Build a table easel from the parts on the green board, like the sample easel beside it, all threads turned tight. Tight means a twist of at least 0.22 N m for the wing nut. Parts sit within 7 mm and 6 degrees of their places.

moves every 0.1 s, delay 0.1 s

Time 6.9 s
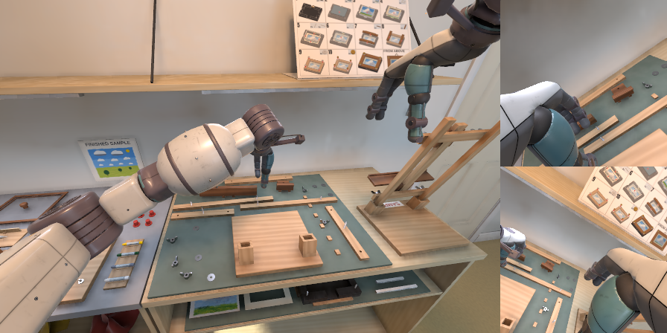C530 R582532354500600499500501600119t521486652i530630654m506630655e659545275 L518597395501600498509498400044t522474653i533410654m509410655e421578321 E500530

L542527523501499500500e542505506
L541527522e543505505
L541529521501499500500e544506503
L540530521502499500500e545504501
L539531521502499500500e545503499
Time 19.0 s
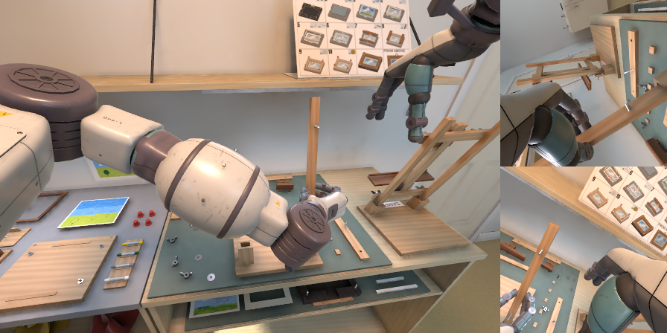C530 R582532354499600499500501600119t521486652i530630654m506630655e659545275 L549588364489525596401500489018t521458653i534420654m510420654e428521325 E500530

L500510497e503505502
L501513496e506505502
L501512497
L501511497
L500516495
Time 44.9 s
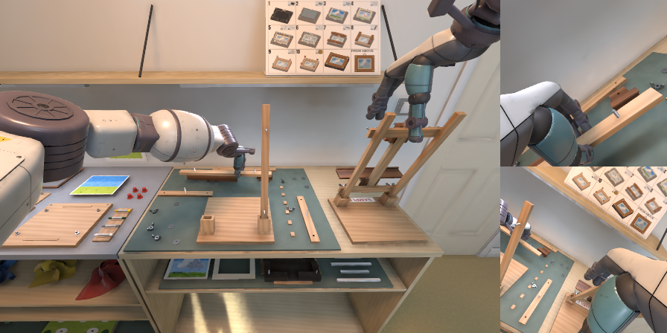C530 R582532354499600499500501600119t521486652i530630654m506630655e659545275 L491617440501599512484512402018t521461653i533423654m508423655e416529323 E500530

L475476467510516503500e443485470
L480481466510515504500e451491472
L483484466511515504500e456496473
L487488466511515505500e459502473
L489489467511514506500e463504474
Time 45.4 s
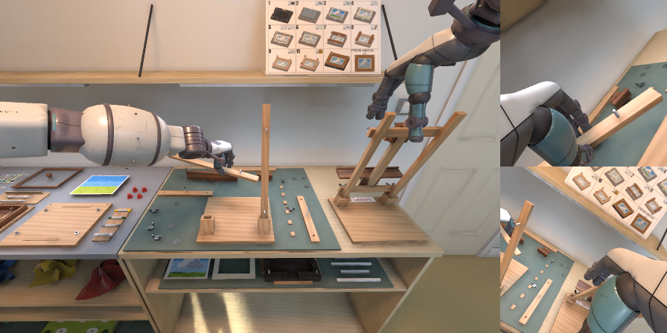C530 R582532353499600499500501600119t521486652i530630654m506630655e659545275 L478604423501595532456529415018t522461653i533423654m508423655e387522308 E500530

L491491467512514507500t502467487e467506475
L492494468512514508500
L493490470512513508500
L494494470511512508500
L494493471512512509500
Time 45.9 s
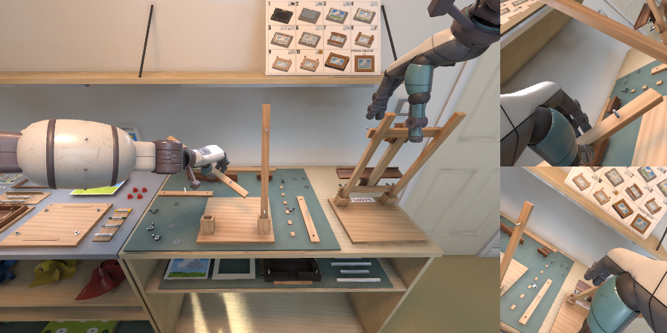C530 R582532354499600499500501600119t521486652i530630654m506630655e659545275 L473599407500585552433539437018t521461653i533423654m508423655e369526295 E500530

L495493472512512510500
L495493474512511510500
L496493476512510510500e484502481
L497492477513510511500e487501483
L497491479513510511500e486501482
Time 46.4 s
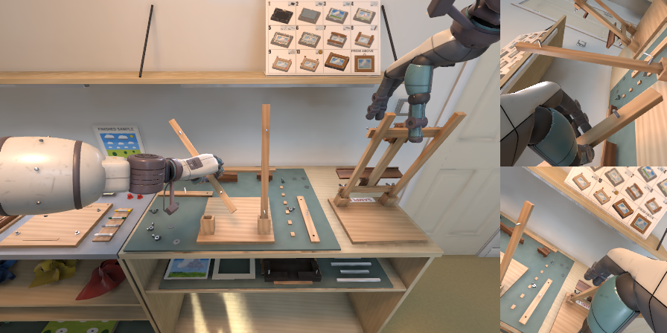C530 R582532354499600499500501600119t521486652i530630654m506630655e659545275 L470595394499571570415537461018t521461653i533423654m508423655e358530283 E500530

L497491481512509512500
L497490484512508512500
L498488486513508512500
L498489489513508512500t501467487m500518491
L498489493513507512500
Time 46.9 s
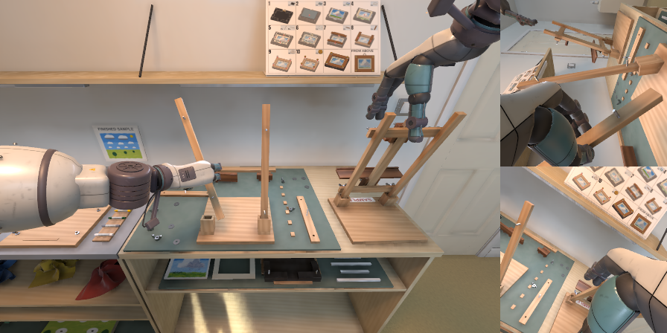C530 R582532354499600499500501600119t521486652i530630654m506630655e659545275 L469588384498552586404524484018t521461653i533423654m508423655e352530275 E500530

L498491497513506512500
L498495501513505512500
L499501505512505511500
L500507507510504509500
L500510507507502507500e503507506
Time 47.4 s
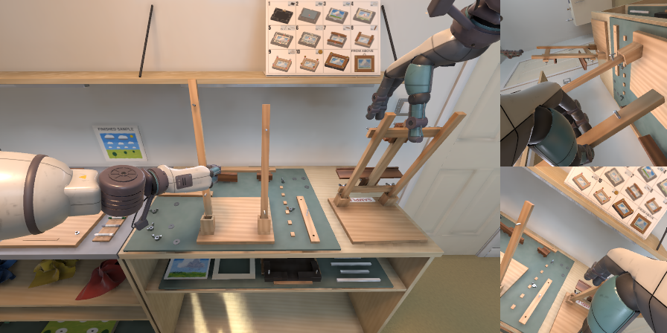C530 R582532354499600499500501600119t521486652i530630654m506630655e659545275 L468584384500530595400504498018t521461653i533423654m509423654e351531273 E500530

L500509505504501504500e504503506
hold
hold
hold
hold
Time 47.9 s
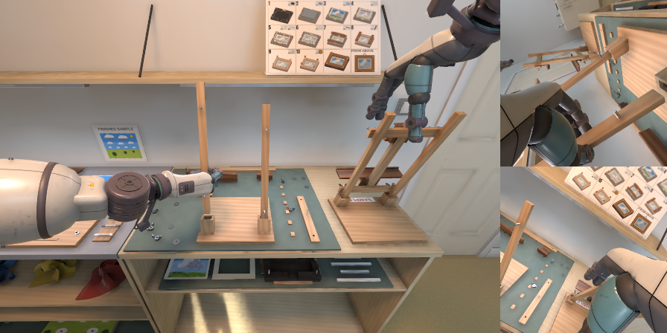C530 R582532354499600499500501600119t521486652i530630654m506630655e659545275 L468587386500523597400497501018t521461653i533423654m509423654e352533275 E500530

L499505499
L498510497499501499500
L498509498
L499503499
hold
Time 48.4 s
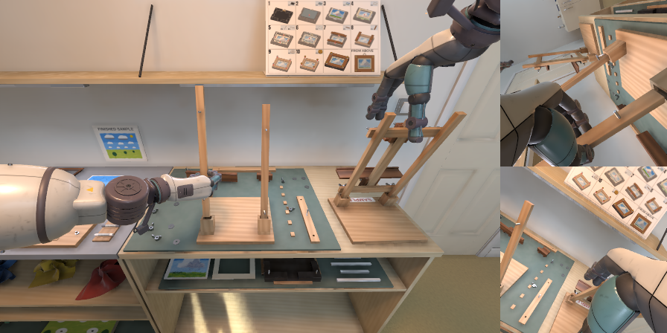C530 R582532354499600499500501600119t521486652i530630654m506630655e659545275 L467590385501524597400498502018t521461653i533423654m509423654e351535274 E500530

hold
hold
hold
L501501500501500499500
hold
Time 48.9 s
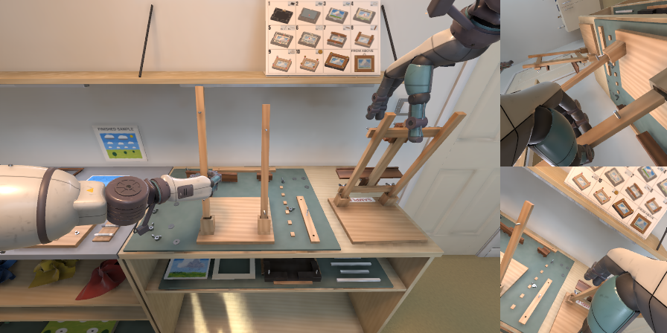C530 R582532354499600499500501600119t521486652i530630654m506630655e659545275 L467590385501524597400499502018t521461653i533423654m509423654e351536274 E500530

L501503499
L500503499
L500505498
L500505499
L500505499
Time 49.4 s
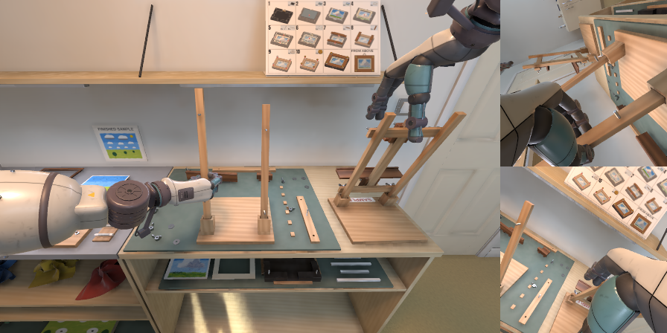C530 R582532354499600499500501600119t521486652i530630654m506630655e659545275 L468592385501523597400499502018t521461653i533423654m509423654e351538274 E500530

L500504499
L500502499
hold
hold
L500505498
L500510497
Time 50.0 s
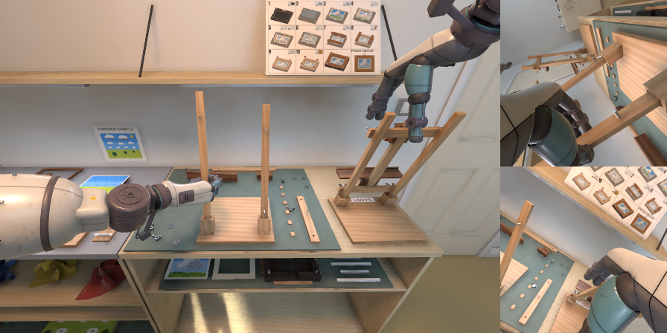C530 R582532354499600499500501600119t521486652i530630654m506630655e659545275 L468593384501523597400499502018t521461653i533423654m509423654e351539274 E500530

L500513496
L500513497
L500513497
L500512497
L500510497
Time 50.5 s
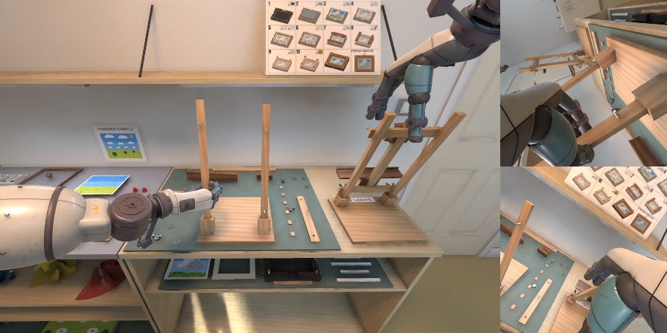C530 R582532354499600499500501600119t521486652i530630654m506630655e659545275 L468600383501523597400499502018t521461653i533423654m509423654e350544274 E500530

L500507498e501503501
L500504499e500498501
Le501500501
hold
hold
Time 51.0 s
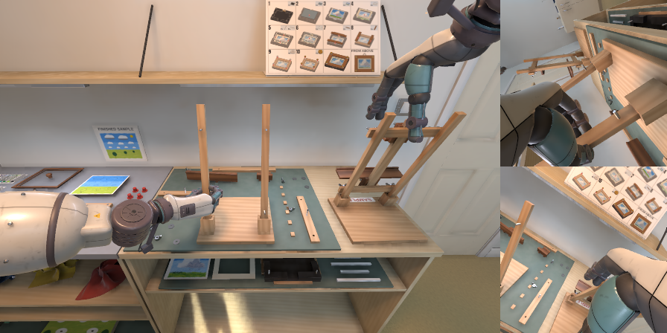C530 R582532354499600499500501600119t521486652i530630654m506630655e659545275 L468603382501523597400499502018t521461653i533423654m509423654e350546274 E500530

L500501500t501475492i499510497m499514493
L501500500t500492498i500504499m500505498
Lt500501500i500499500m500500501
Lm500499500
Li500499500
L500500498t500500499i500499500m500499499
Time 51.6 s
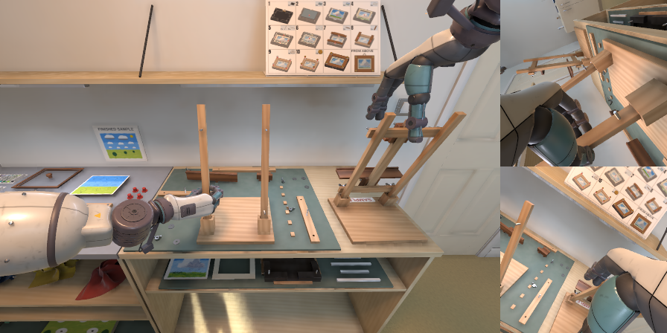C530 R582532354499600499500501600119t521486652i530630654m506630655e659545275 L468603382501523597400499502022t521464654i533422654m510422655e350546274 E500530

L500497488t500502500i500497500m500497500
L500495477t500507499i500492500m500492499
L500493471t500510500i500489501m500490500
L500493473i500490501m500491500e493495487
L500496484e495495492
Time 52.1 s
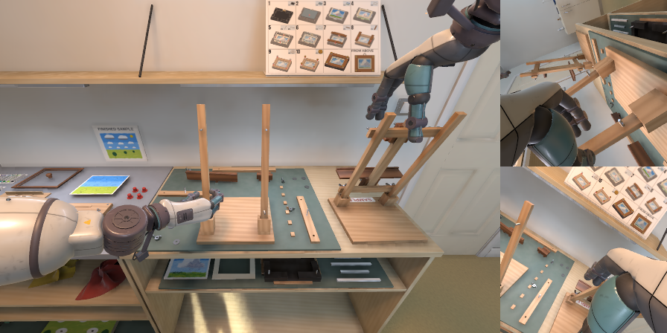C530 R582532354499600499500501600119t521486652i530630654m506630655e659545275 L468601374501523597400499502035t521470653i533414654m510414654e348545270 E500530

L500499495i500499500
Li500501500
L500500501t501500500
hold
hold
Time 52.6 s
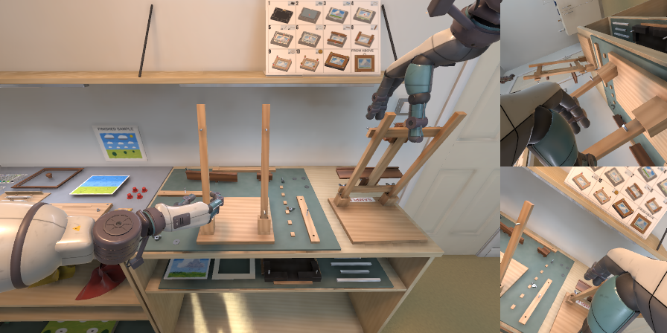C530 R582532354499600499500501600119t521486652i530630654m506630655e659545275 L468600370501523597400499502045t521474653i533410655m510409655e347544267 E500530

L491496498498497496500t500503500i500497500m499497500
L481492497496494493500
L468487495494492490500
L460482495493490488500
L459483499493489486500e484497463
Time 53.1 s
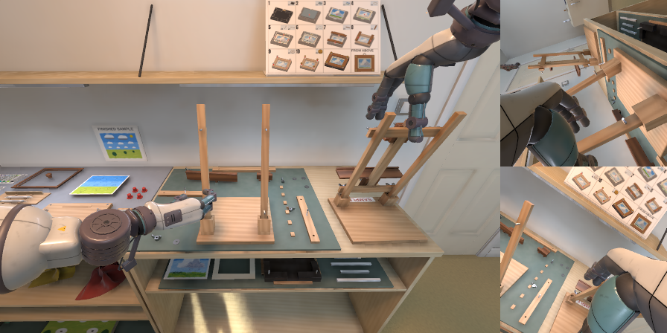C530 R582532354499600499500501600119t521486652i530630654m506630655e659545274 L460597368497529596401508494050t521477653i533407655m509407655e343544260 E500530

L464487503493490486500
L470492509493490487500
L476496514492489487500
L482500519492489487500
L485503521492490487500
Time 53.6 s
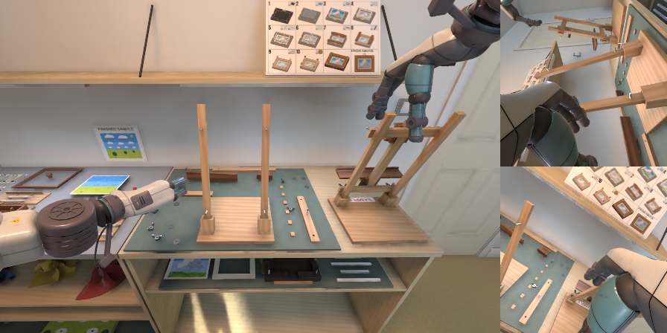C530 R582532354499600499500501600119t521486652i530630654m506630655e659545275 L442591371488544589409530472050t521477653i533407655m509406655e338544247 E500530

L488505523492490487500
L491507524492490487500
L493509526492489488500e508496522
L494509527491489488500
L495509528491490488500
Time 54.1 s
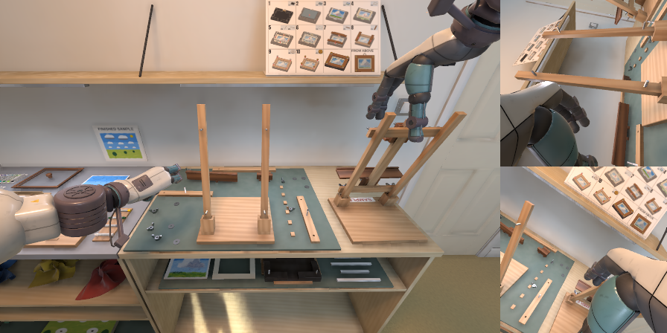C530 R582532353500600499500501600119t521486652i530630654m506630655e659545275 L436595383484561578425544451050t521477653i533407655m509406655e341543254 E500530

L496510529491490488500
L496511529490489489500
L496510530490489489500
L497511530489490490500e516492528
L497512530489490490500e518490529
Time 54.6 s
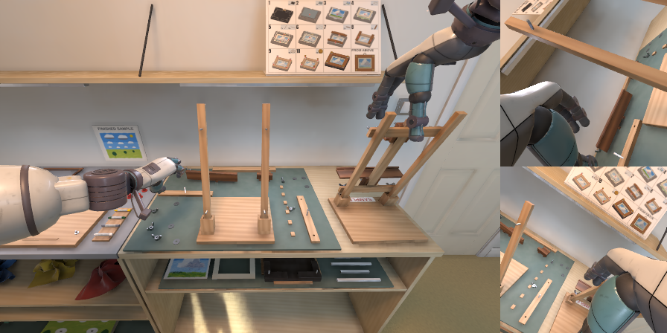C530 R582532353500600499500501600119t521486652i530630654m506630655e659545275 L433601398486577562447547429050t521477653i533407655m509406655e347542267 E500530

L498511530489490491500
L498512530488489491500
L498512531487489491500
L498511531487490492500
L497511531487490493500e526486529
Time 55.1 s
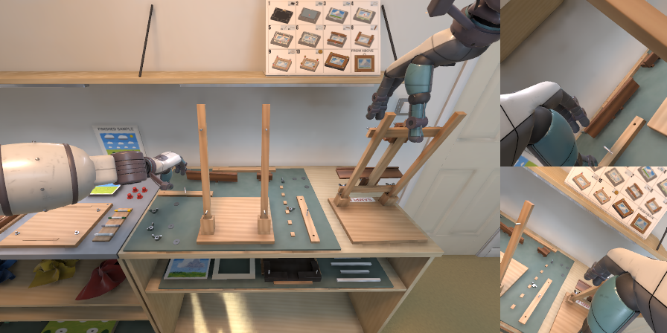C530 R582532353500600499500501600119t521486652i530630654m506630655e659545275 L432609413491591541470537412050t521477653i533407655m509406655e357537283 E500530

L497513530486490493500
L498515529486491494500
L498519527485491495500
L498522523486492496500
L498526517488493497500
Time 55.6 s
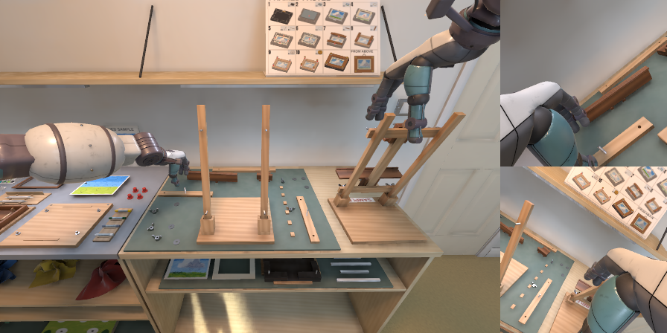C530 R582533354500600499500501600119t521486652i530630654m506630655e659545275 L431618428497599514490514401050t521477653i533407655m509406655e373533300 E500530

L499525509491494498500e521509518
L499518504494496499500
L500509501
L500503500
hold
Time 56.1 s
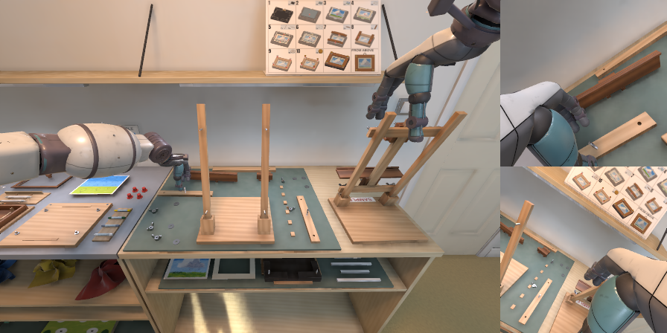C530 R582532353499600499500501600119t521486652i530630654m506630655e659545275 L431628432501600498499498400050t521477653i533407655m509406655e382537307 E500530

hold
L500507501
L500513501
L500517501
L500516501501500501500
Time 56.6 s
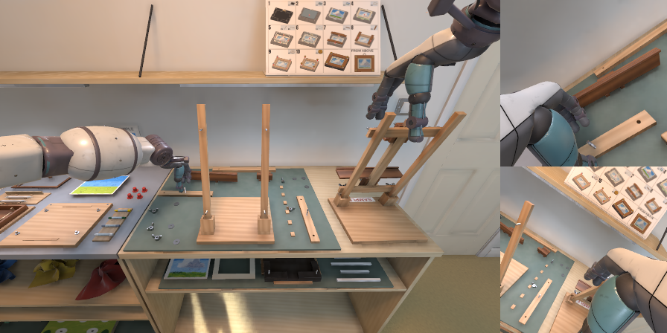C530 R582532353499600499500501600119t521486652i530630654m506630655e659545275 L431630432500600499499499400050t521477653i533407655m509406655e383539308 E500530

L500520500
L500522500e505509504
L499518500e504506503
L500510500
hold
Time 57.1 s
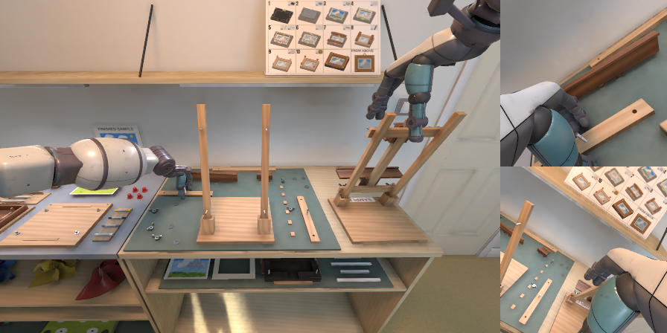C530 R582532353499600499500501600119t521486652i530630654m506630655e659545275 L430640433499600499499499400050t521477653i533407655m509406655e385543309 E500530

hold
Lt500496500i500504500m500504500
Lt500495500i500505500m500505500
Li500506500m500505500
Lt500495500i500506500m500505500
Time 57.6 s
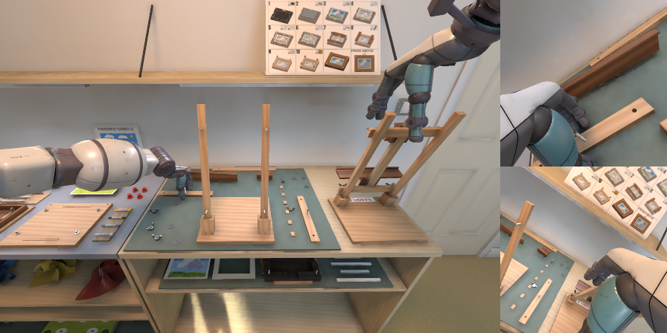C530 R582532354499600499500501600119t521486652i530630654m506630655e659545275 L430641433500600500499500400047t521476653i533408655m509409655e385543310 E500530

L500503500i500506500m500505500
Lt500496500i500507499m500505500
Lt500495500i500508499m500505500
Li500507499m500505500
Lt500495500i500505500m501500500
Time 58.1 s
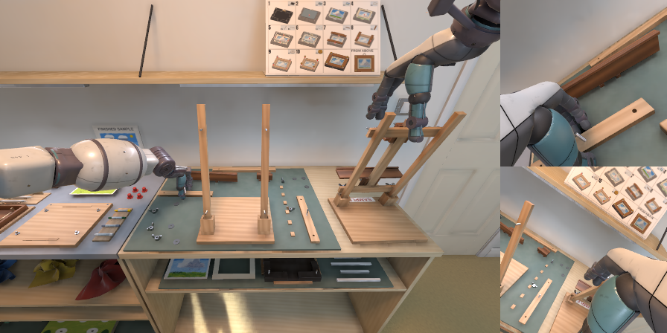C530 R582532354499600499500501600119t521486652i530630654m506630655e659545275 L430641433500600500499500400036t521472653i534416655m509416655e385543310 E500530

Lt500494500i500504501
Lt500494500i500504501m500498500
Lt500492500i500499500
Lt500496499
Lt502485496i499509497m500507497
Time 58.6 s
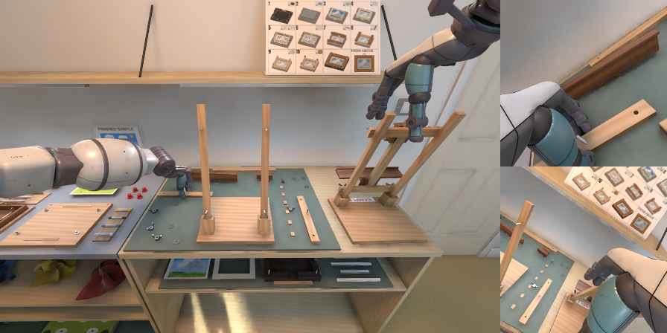C530 R582532354499600499500501600119t521486652i530630654m506630655e659545275 L430640433500600499499499400030t521469654i534421655m509417655e385543310 E500530

Lt503473491i498516495m500513495
Lt504463487i497521494m499516494
Li497518494
hold
hold
hold
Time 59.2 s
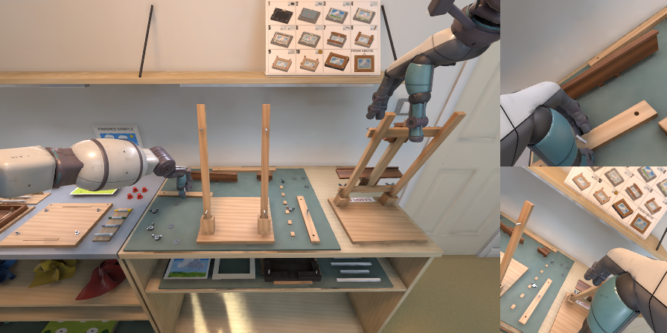C530 R582532353499600499500501600119t521486652i530630654m506630655e659545275 L431641433500600499499499400024t520466653i533423655m509421653e385544310 E500530

L500497501
L500491501
L500483501
L500479500
L500481500
L500487500
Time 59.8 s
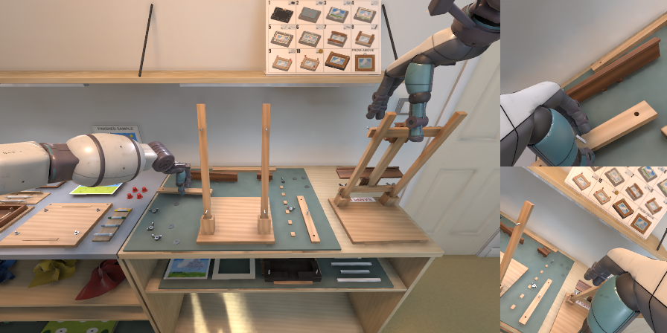C530 R582532353499600499500501600119t521486652i530630654m506630655e659545275 L431635433499600500499500400024t520466653i533423655m509421653e383541308 E500530

L500494500
hold
L500500500
hold
L500498498e500496500
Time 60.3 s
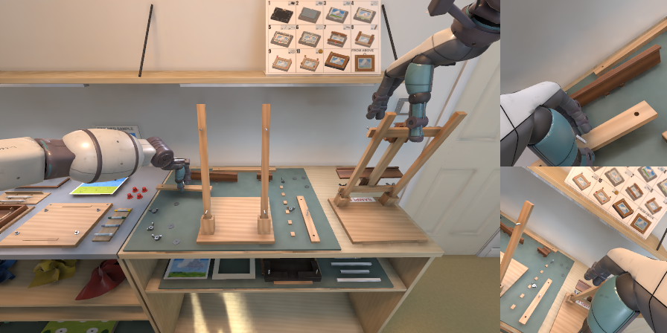C530 R582532353499600499500501600119t521486652i530630654m506630655e659545275 L431631433499600500499500400024t520466653i533423655m509421653e383540308 E500530

L501490492501501498500e491490492
L501479483503502496500
L494470473506503494500
L487464467509505492500
L481463464510505490500e451494451
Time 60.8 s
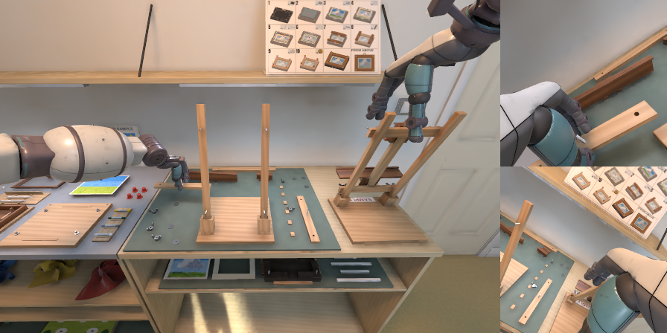C530 R582532353499600499500501600119t521486652i530630654m506630655e659545274 L430624426504600505496505400024t520466653i533423655m509421653e374535301 E500530

L480463464510504490500e454496448
L482463464510503490500e458501447
L486464463511503490500e461506445
L490462463513502490500e466509446
L494462462514501490500e470513446
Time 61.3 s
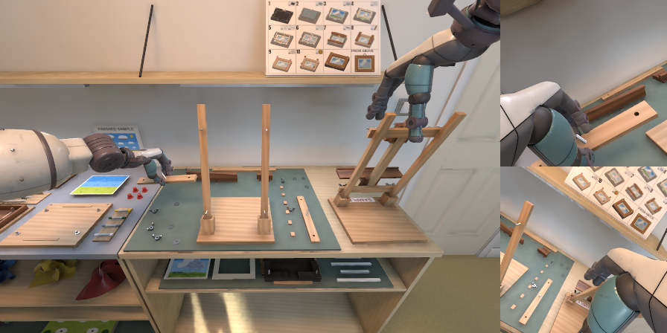C530 R582532354499600499500501600119t521486652i530630654m506630655e659545275 L422604408521595524492526404024t520466653i533423655m509421653e351535273 E500530

L500460463515499490500
L506462464516498491500
L513464466516497493500
L519464468516496494500
L525464470516494496500
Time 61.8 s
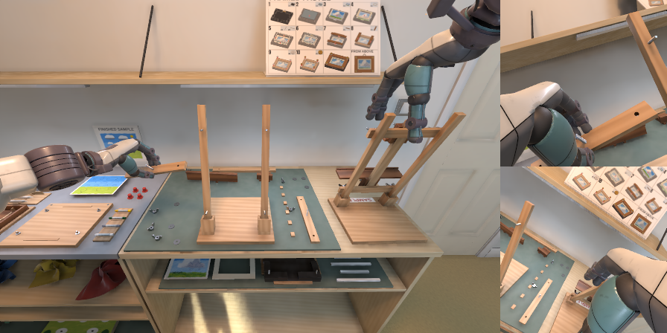C530 R582532354499600499500501600119t521486652i530630654m506630655e659545275 L425581389534578552501555416024t520466653i533423655m509421653e337545245 E500530

L530465472516493498500
L536468476516493500500e502504507
L540471479516493501500e506503519
L544473483515493502500e511505532
L547476487513493503500e516506543
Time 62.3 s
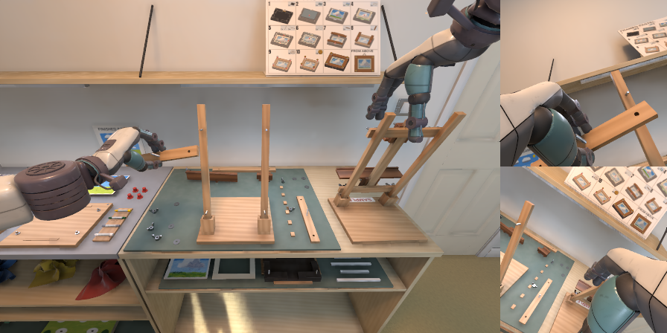C530 R582532354499600499500501600119t521486652i530630654m506630655e659545275 L440564377528561574511574434024t520466653i533423655m508421653e338548247 E500530

L550481491511494503500e522507552
L552482494511494504500e529506559
L553485496510494505500e536508563
L554486499509494505500e541507564
L554489503509494505500e546507563
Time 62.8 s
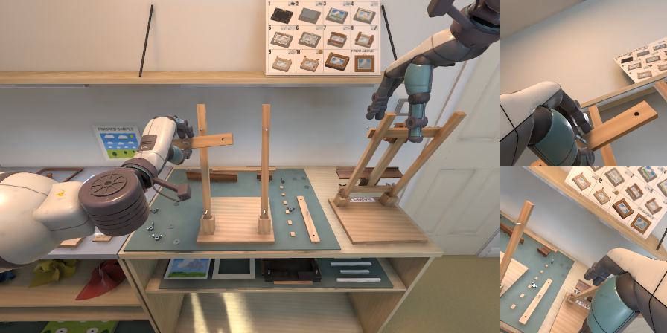C530 R582532354500600499500501600119t521486652i530630654m506630655e659545275 L465552373515546588512587453024t520466653i533423655m508421653e350551273 E500530

L553490507510494506500e551505560
L547494513509495506500e549506550
L539498518508495506500e543504540
L524501519506496505500e530503525
L511503517505498503500e517501513
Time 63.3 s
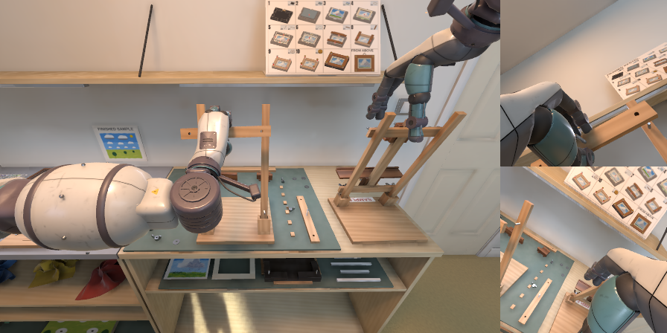C530 R582532353500600499500501600119t521486652i530630654m506630655e659545275 L490548378502532595507595468024t520466653i533423655m508421653e375553302 E500530

L502502510503499502500e505501504
hold
Lt506465487i498518494
hold
hold
